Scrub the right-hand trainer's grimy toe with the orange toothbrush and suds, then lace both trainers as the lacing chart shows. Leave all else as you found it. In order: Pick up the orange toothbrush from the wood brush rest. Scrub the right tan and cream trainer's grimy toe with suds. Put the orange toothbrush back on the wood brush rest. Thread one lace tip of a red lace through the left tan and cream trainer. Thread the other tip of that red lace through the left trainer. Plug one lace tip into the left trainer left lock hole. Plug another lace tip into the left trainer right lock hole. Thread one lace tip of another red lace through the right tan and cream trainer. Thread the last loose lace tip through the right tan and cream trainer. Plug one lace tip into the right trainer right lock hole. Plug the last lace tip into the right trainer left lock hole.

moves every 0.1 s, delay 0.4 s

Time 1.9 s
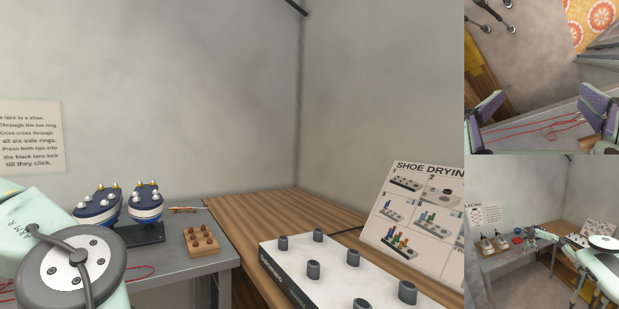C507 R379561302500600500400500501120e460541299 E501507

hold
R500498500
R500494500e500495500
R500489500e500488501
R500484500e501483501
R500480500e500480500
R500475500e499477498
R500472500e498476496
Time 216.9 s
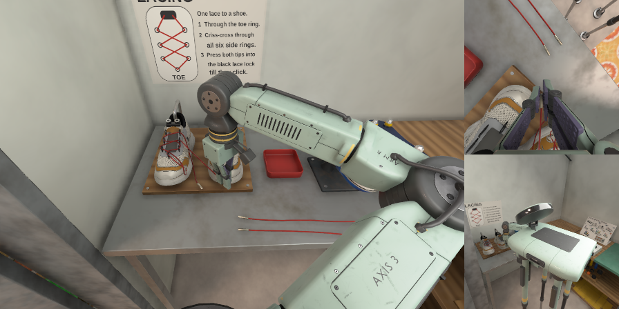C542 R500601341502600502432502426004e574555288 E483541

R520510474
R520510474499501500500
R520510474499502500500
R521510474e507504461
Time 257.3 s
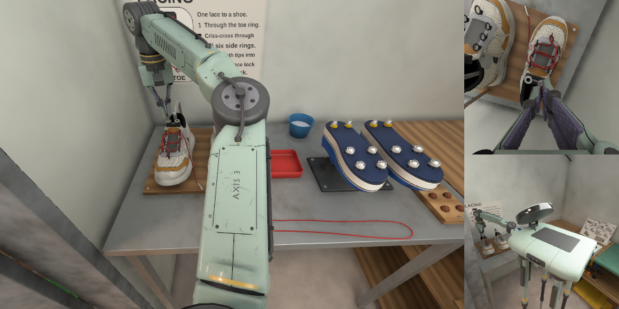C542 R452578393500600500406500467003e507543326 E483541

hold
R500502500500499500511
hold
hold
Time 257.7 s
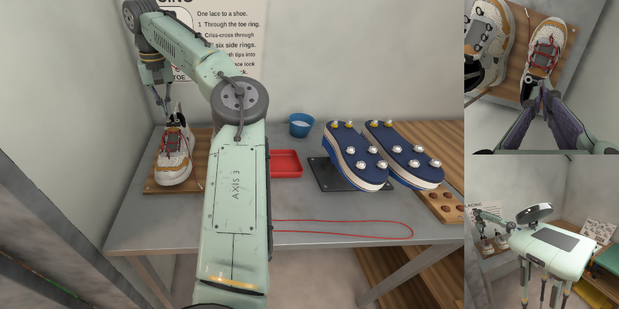C542 R452577392500600500406500467003e507542326 E483541

hold
hold
R500499500
R500497500
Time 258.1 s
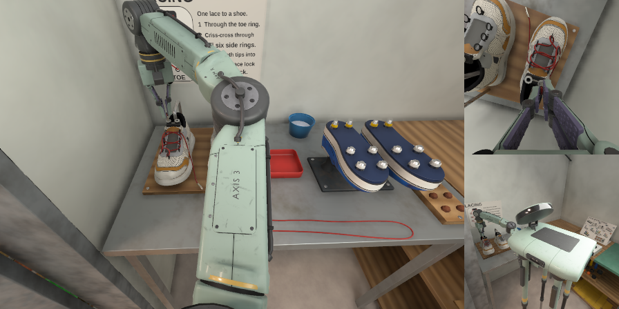C542 R452578392500600500406500466008e507542326 E483541

hold
hold
hold
R500500501500500500486
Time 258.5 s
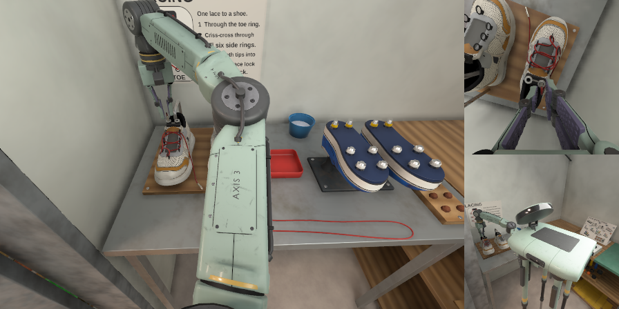C542 R452578392500600500406500466014e507542326 E483541

hold
hold
R500501500
hold
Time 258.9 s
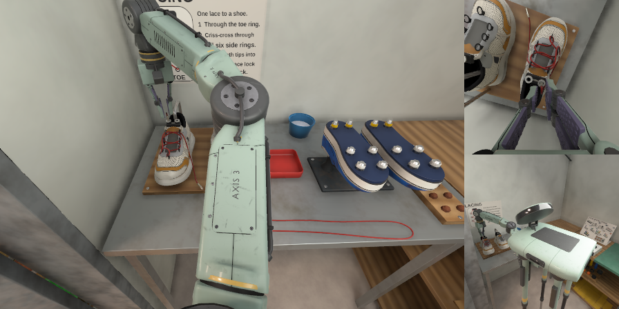C542 R452577392500600500406500466014e507542326 E483541

hold
R500501500
R500504500
R500505500
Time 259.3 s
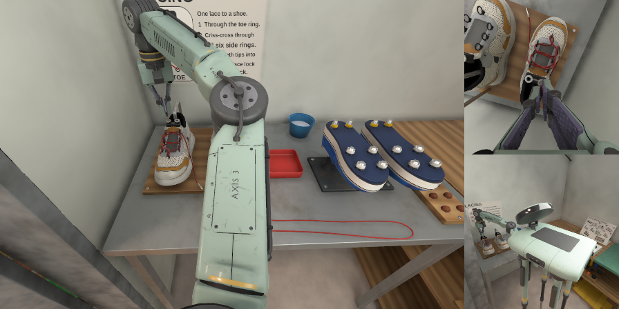C542 R452577392500600500406500466003e507542326 E483541

hold
hold
R500509501
R500513501e505503500
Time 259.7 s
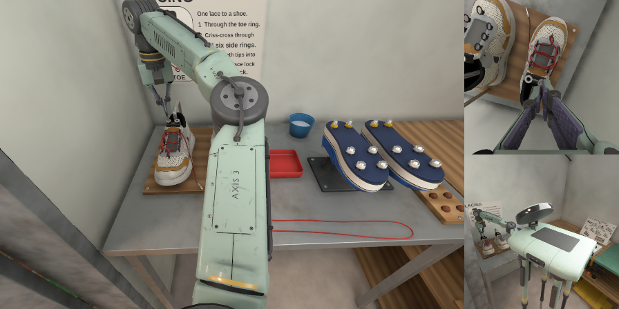C542 R452577392500600500406500466003e507542326 E483541

R500513501
hold
hold
R500510501
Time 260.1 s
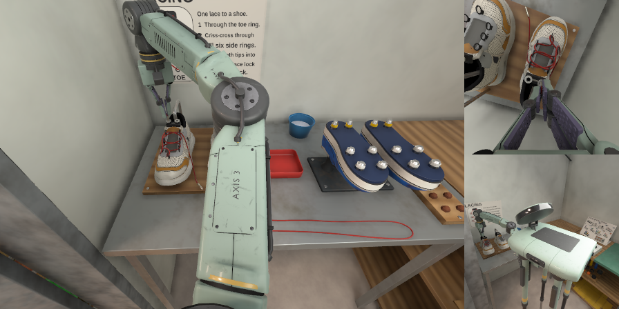C542 R452577393500600500406500466003e507543326 E483541

R500507501
R500504500
R500501500
hold
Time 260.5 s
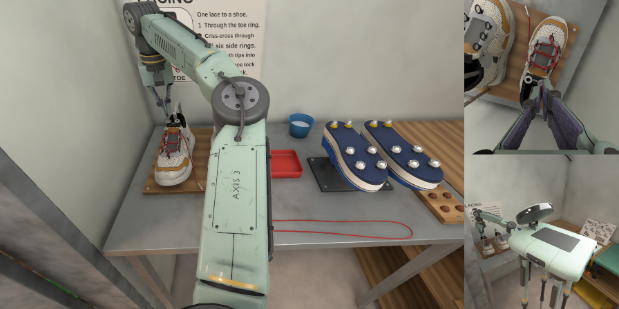C542 R452578393500600501406500466003e507542326 E483541

hold
R500502500
hold
R500502500500500500511
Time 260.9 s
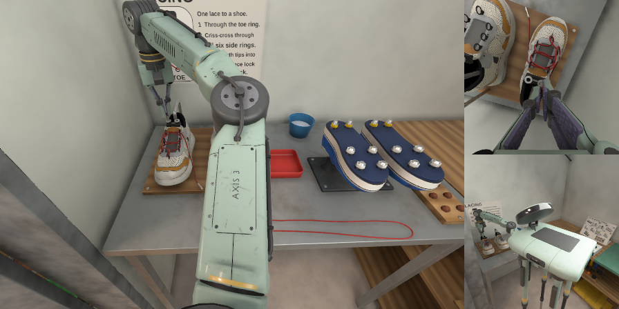C542 R452577392500600500406500466003e507542326 E483541

hold
hold
hold
hold
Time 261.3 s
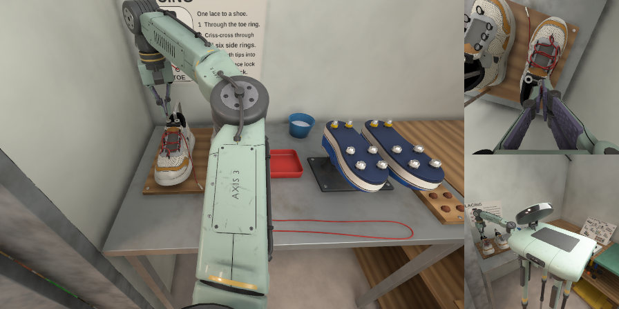C542 R452577392500600500406500466003e507542326 E483541

hold
R500498500
R500497500
hold
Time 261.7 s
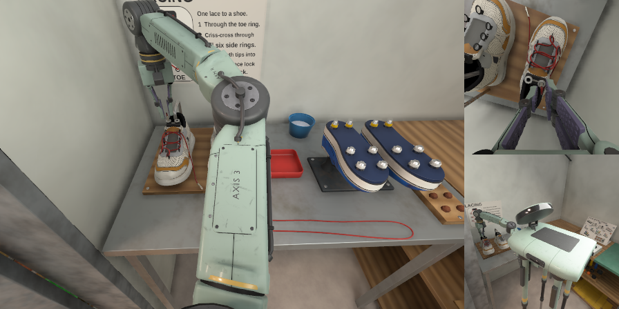C542 R452578392500600500406500466014e507542326 E483541

hold
R500501500500500500486
hold
R500500500
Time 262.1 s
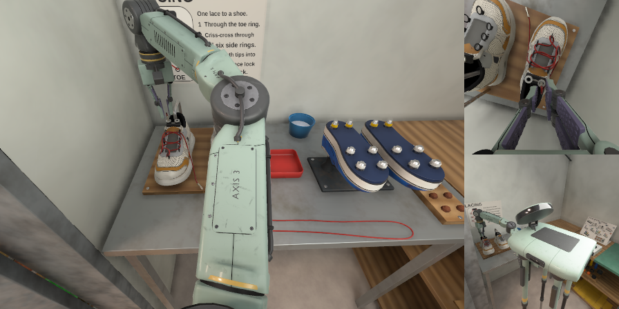C542 R452577392500600500406500466014e507542326 E483541

hold
hold
hold
hold
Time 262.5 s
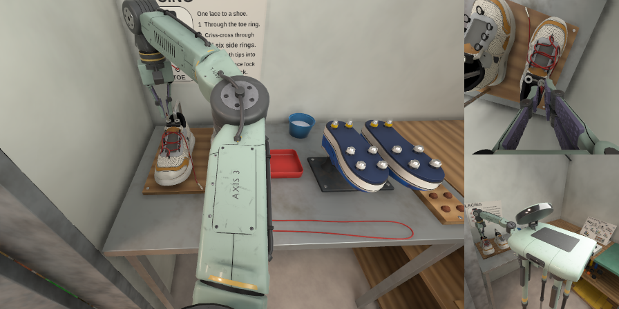C542 R452577392500600500406500466007e507542326 E483541

R500502500
R500504501
R500504501
R500504500
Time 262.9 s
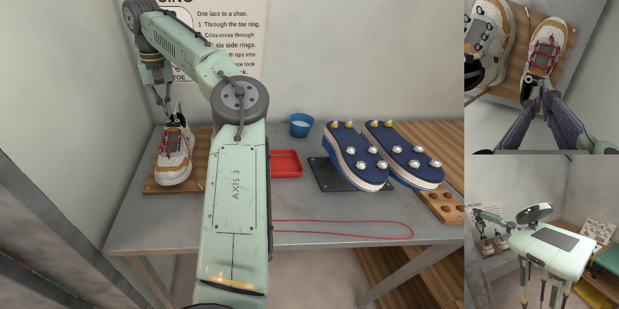C542 R452577392500600500406500466003e507542326 E483541

hold
hold
hold
R500509501
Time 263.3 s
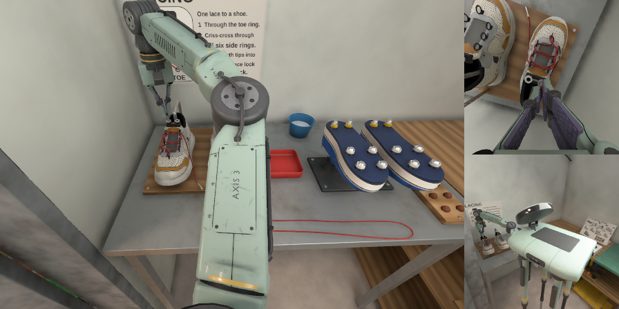C542 R452578393500600500406500466003e507542326 E483541

R500513501
R500513501
hold
hold
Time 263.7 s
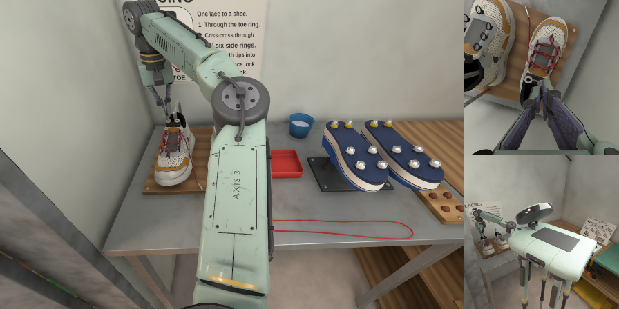C542 R452578392500600500406500466003e507542326 E483541

R500510501
R500507501
R500504501
R500501501
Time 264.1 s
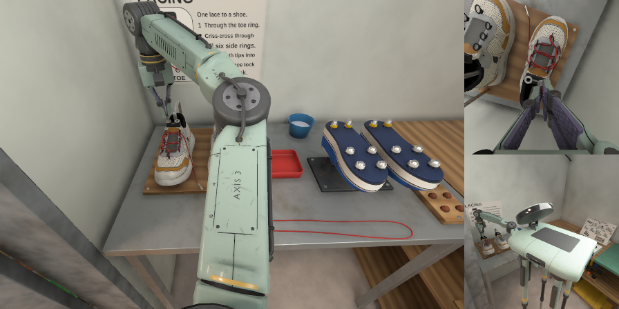C542 R452578393500600501406500466003e508543327 E483541

hold
R500502500
hold
hold
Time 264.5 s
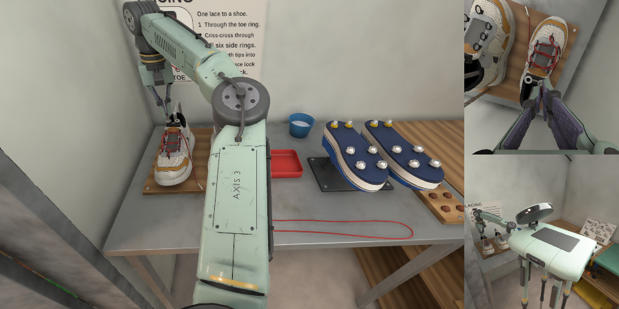C542 R452578392500600500406500466003e507543326 E483541

R500502500500500500511
hold
hold
hold
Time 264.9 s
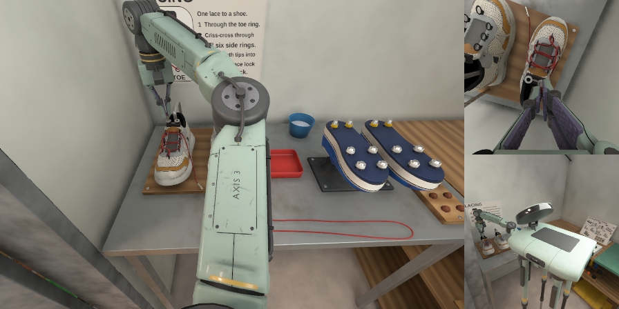C542 R452577392500600500406500466003e507542326 E483541

hold
R500498501
R500497501
hold
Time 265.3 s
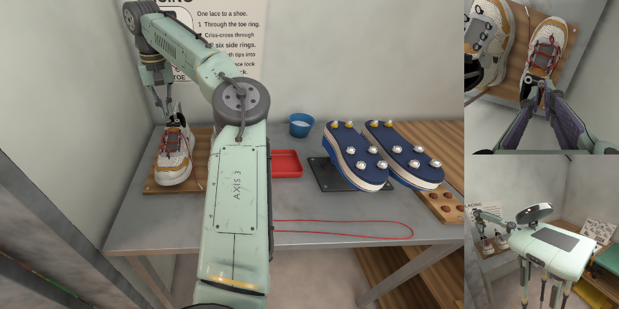C542 R452578392500600500406500466013e508543326 E483541

hold
hold
R500500500500500500486
hold
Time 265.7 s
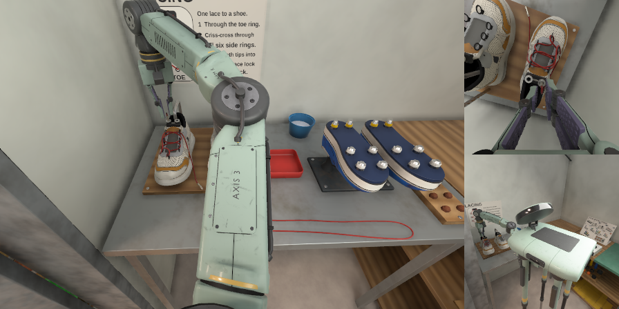C542 R452577393500600500406500466014e507542326 E483541

hold
hold
hold
hold
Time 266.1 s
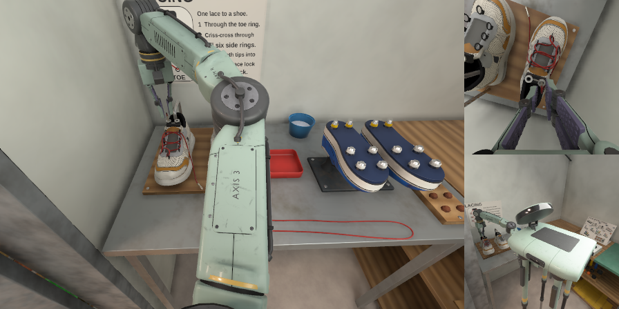C542 R452577392500600500406500466013e507542326 E483541

hold
hold
R500499500
R500498500
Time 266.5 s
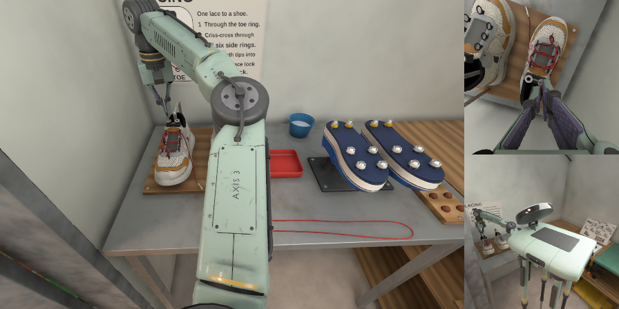C542 R452577392500600500406500466003e507542326 E483541

hold
hold
R500499500500500500513
hold
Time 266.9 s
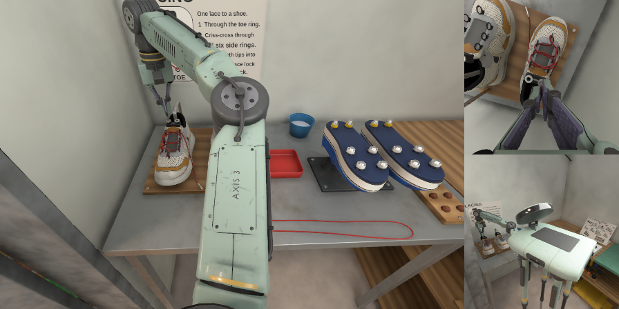C542 R452577392500600500406500466003e507542326 E483541

hold
hold
hold
hold
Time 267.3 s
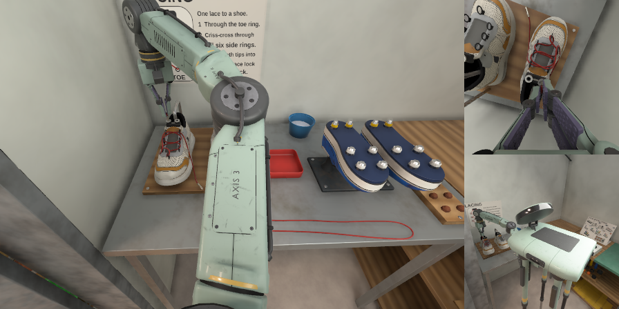C542 R452577393500600500406500466005e507542326 E483541

R501493499500501500504e498494498
R501481498e494488495
R509479490500504500500
R524492477500509500496
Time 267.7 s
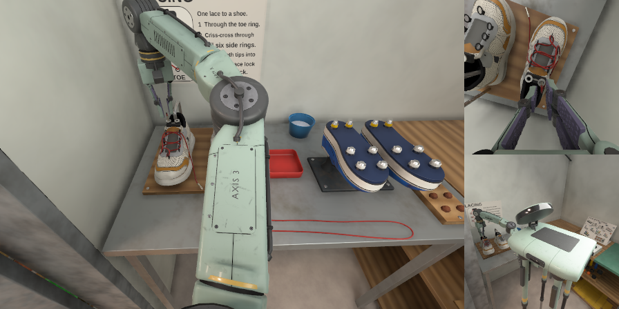C542 R452577393500600500406500466016e507542326 E483541

R537505468500512500500
R540510464500514500500e563496480
R539515464499514501500e558497477
R534520468499513501500e549501478
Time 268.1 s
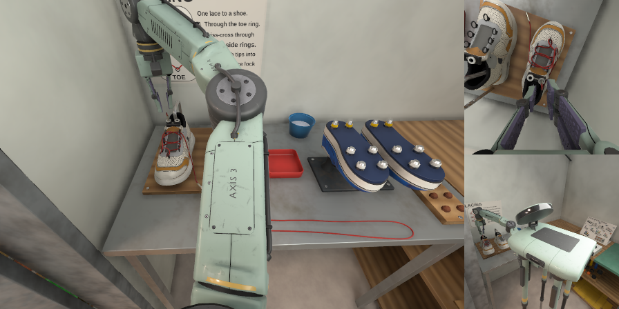C542 R453571391500600500405500468020e508538324 E483541

R527529476498510500500e538508484
R515537487498506500500e525514493
R506541496e514518500
R501542500e508519504
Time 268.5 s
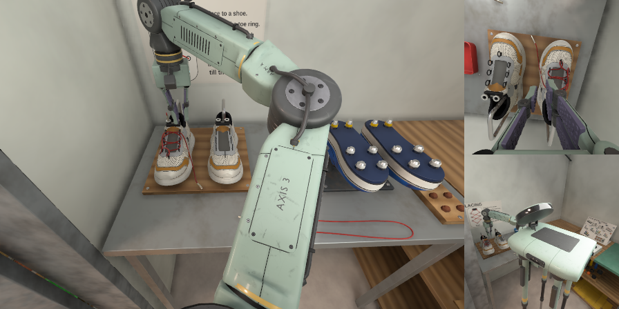C542 R469574376500600501401500487016e533536316 E483541

R500542502e506518504
R500542502
R500533501
R500516501
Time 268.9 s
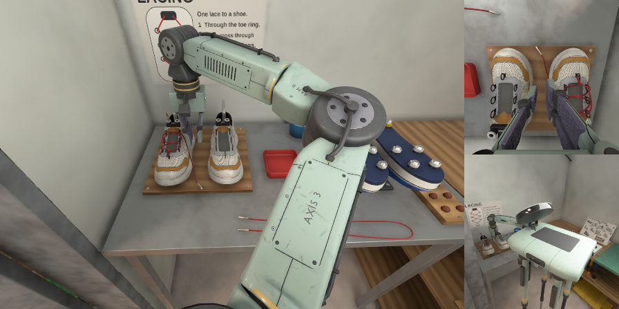C542 R476589370500600500400500497016e545542312 E483541

hold
hold
hold
R499503490500503500497
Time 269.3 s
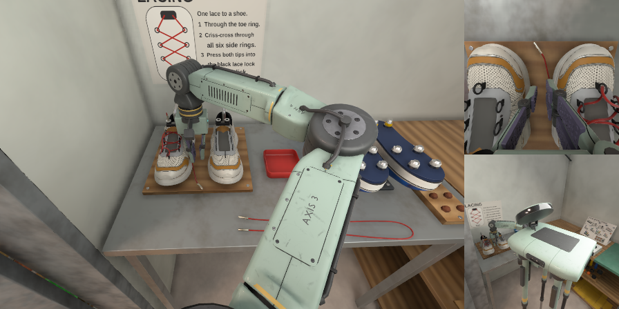C542 R476606371500600499400500497016e547549314 E483541

R498507480500507500500
R497508475500509500500
R497509478500508500500e508496493
R498516485500505500500
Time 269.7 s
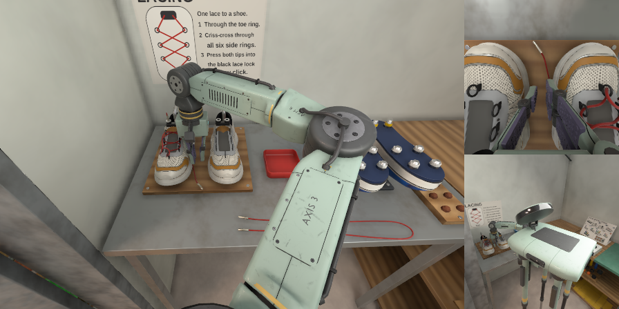C542 R476606371500600500400500497016e547550314 E483541

R499522491500503500500
R499520496
R500513499500500500487
R500506500500500500500
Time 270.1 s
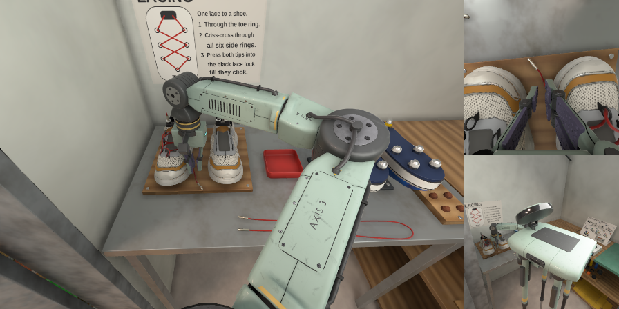C542 R475610362500600500400500508013e551549312 E483541

hold
hold
hold
hold
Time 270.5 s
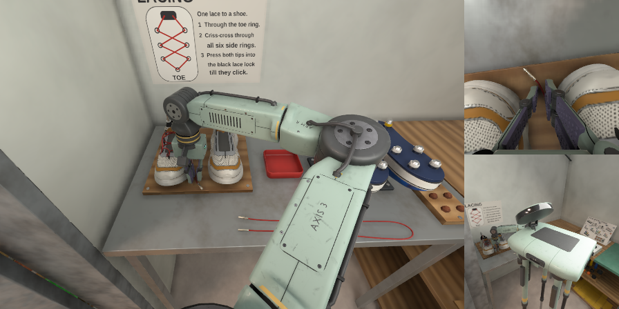C542 R475617359500600501401500511012e552552312 E483541

hold
hold
R502503500499500500514
hold
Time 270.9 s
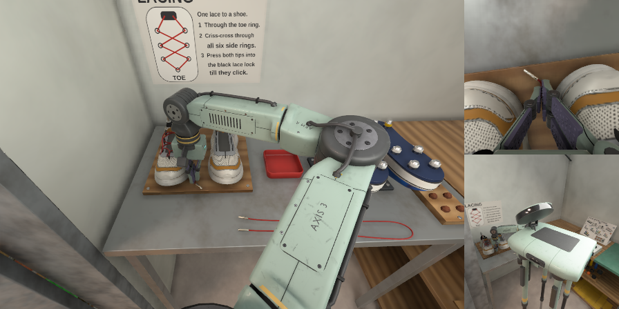C542 R475617359500600501401500511000e552552312 E483541

hold
hold
hold
hold
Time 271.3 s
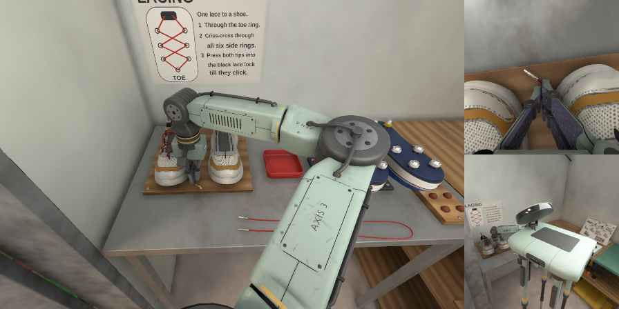C542 R475617359499600501401499511000e552553312 E483541

R501495501
R501482502e497489498
R502474507500495500500
R505474515500488500500
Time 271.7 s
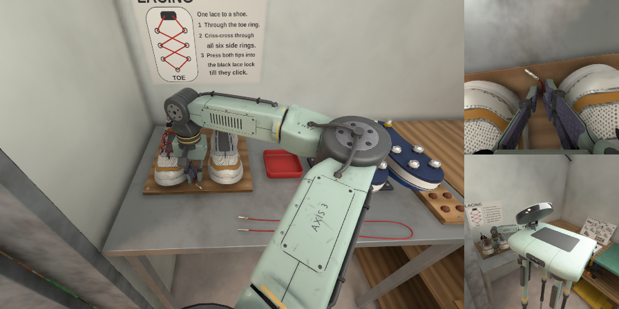C542 R475617359499600501401499511013e552553312 E483541

R506483517499488499500
R504493510499494499500
hold
hold
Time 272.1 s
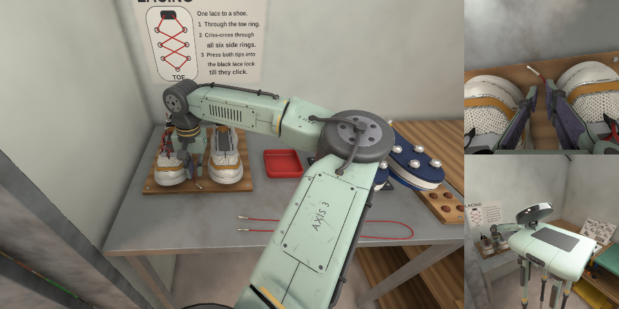C542 R475611361500600500400499508014e552549311 E483541

hold
R500504491501487500504
R501507483500473500500e511506494
R502508479500468500500e513508493
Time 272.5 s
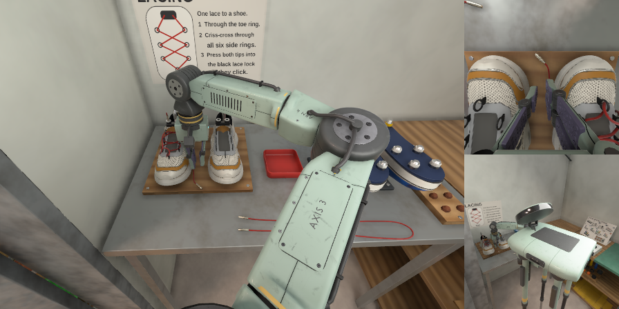C542 R477606365500600499400500497015e550549312 E483541

R503508480500468500500e512510494
R502509480500467500500e512511494
R502509481499469500500e510510495
R501513487499479500500
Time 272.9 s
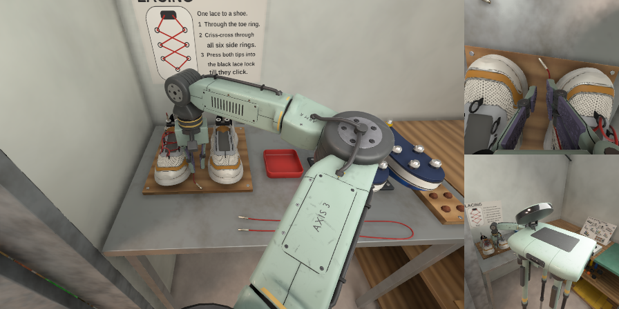C542 R477608361500600500403500478018e552550311 E483541

R501517493500489500500
R500516497
R500511499500499500482
R500505500
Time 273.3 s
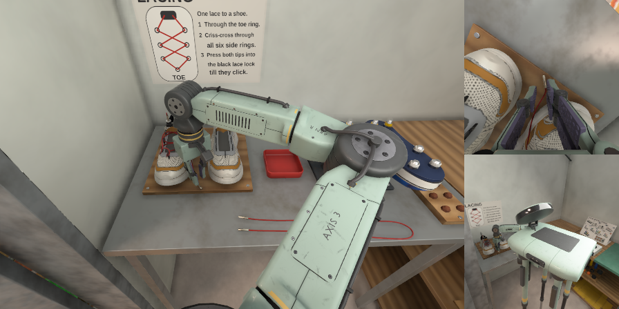C542 R478611353500600500423500436019e557555309 E483541

hold
hold
hold
hold
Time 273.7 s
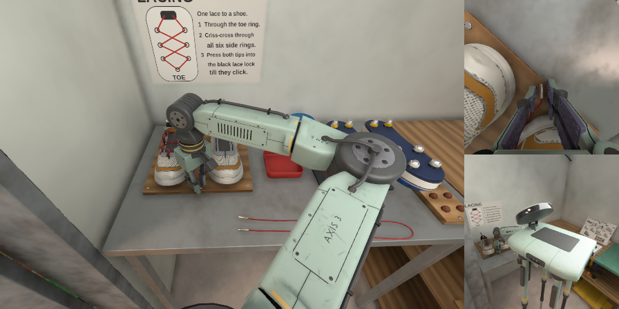C542 R478617351500600500430500428018e558558308 E483541

hold
hold
R501499500500509500500
R502497500500517500500
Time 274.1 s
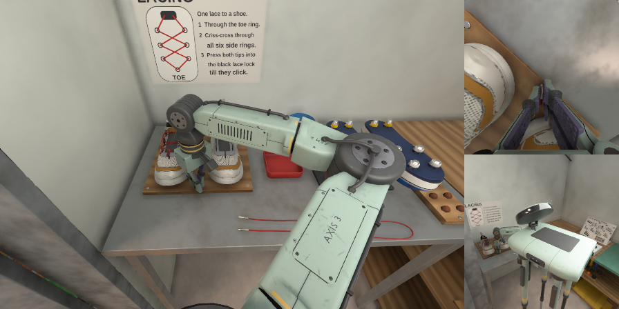C542 R478618351500600500430500428005e558559308 E483541

R502497499500522500500e500491497
R502498499500525500500
R503499499500526500500
R503500499500525500500
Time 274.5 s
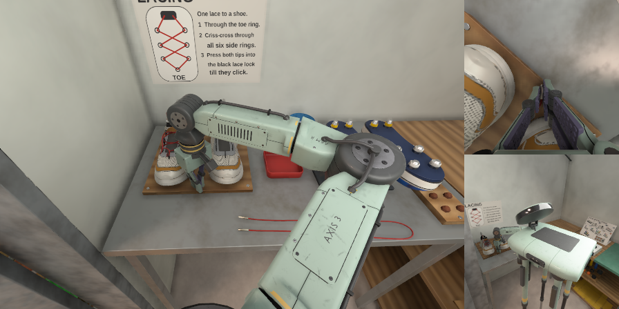C542 R479617351500600500427500432005e558558308 E483541

R503502499500522500500e501494497
R502503499500519500510
R501502499500511500508
hold
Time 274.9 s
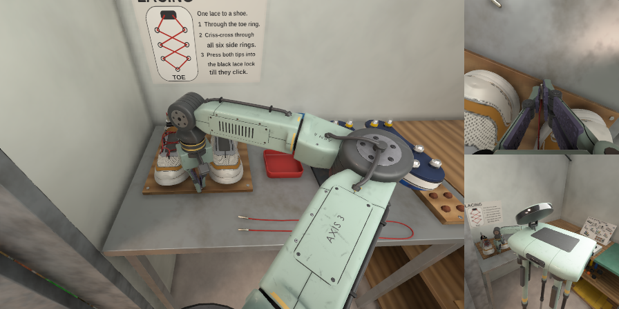C542 R480616351500600500407500462005e559555307 E483541

hold
R500500500
R500492500
R499483501
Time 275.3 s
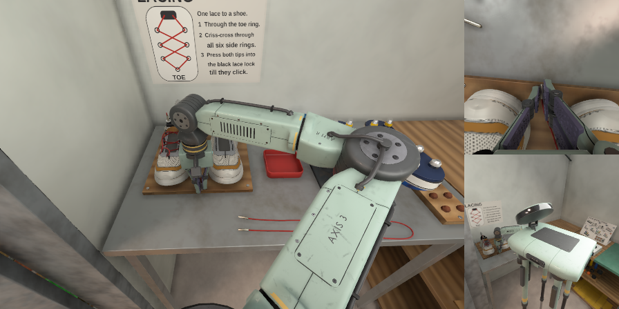C542 R480617350500600500401500487007e559554306 E483541

R498480506500501500500
R498483512500503500503e493491503
R497488519500504500500e489492507
R496491525500504500500e487496510
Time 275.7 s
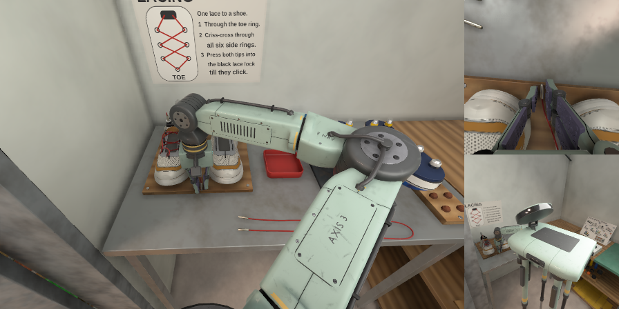C542 R481616350500600500401500488014e559553306 E483541

R495493527500504500500e485499512
R495494525500504500500e486499511
R497496515500503500500
R499499505
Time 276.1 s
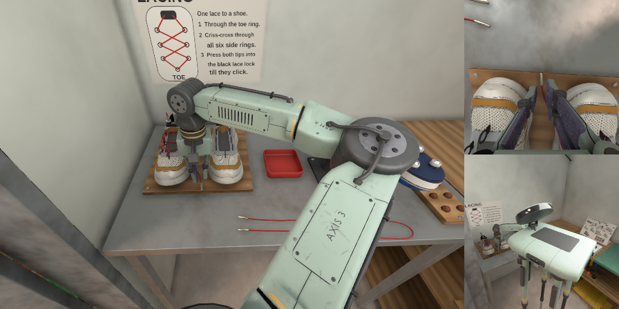C542 R480609355500600500400500491017e556550307 E483541

hold
hold
R501507492501497500497
R502514485501494500500
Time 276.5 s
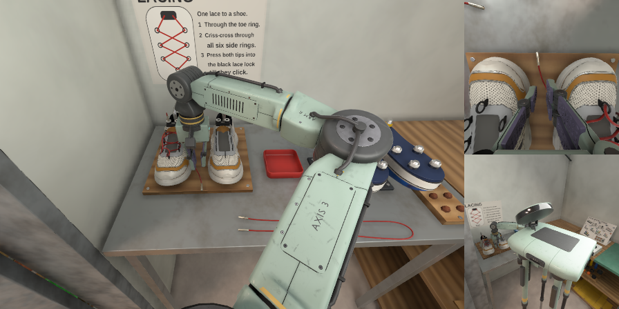C542 R478606365500600499400500497017e551550312 E483541

R502521487500495500500
R501524493499497500500
R500520498e502508501
R500513500500500500486e501503500
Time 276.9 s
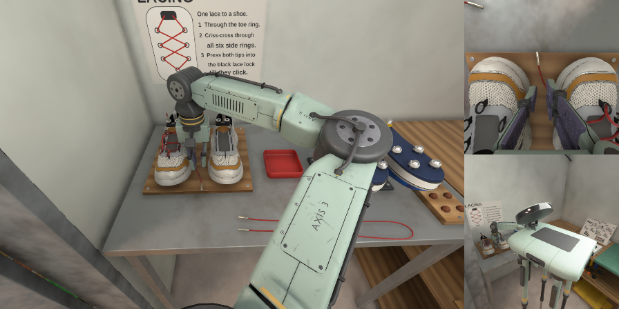C542 R478608363500600500400500495015e552550311 E483541

R500506500
R501504500500500500500
hold
hold
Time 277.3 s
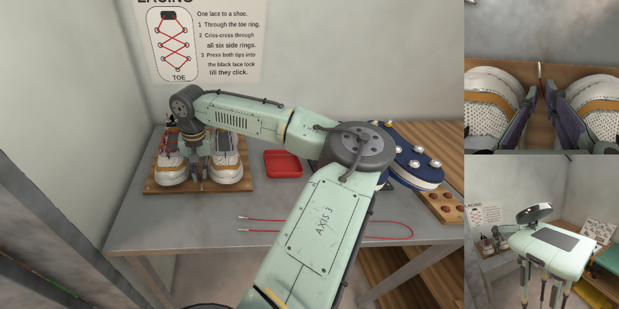C542 R478616360500600500401500490014e554554311 E483541

hold
hold
hold
R502484502
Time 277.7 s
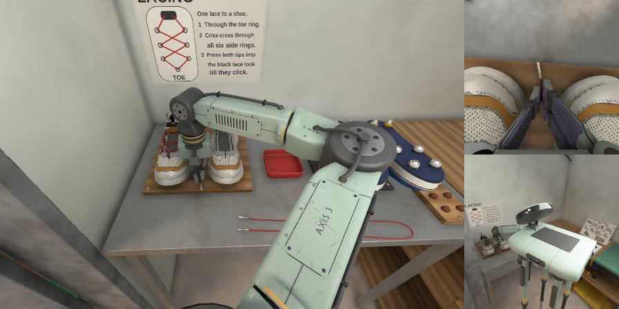C542 R478617360500600501401500490002e554554311 E483541

R502465503
R500455503e494479497
R499455503e492477497
R498456504500502500500e490478498
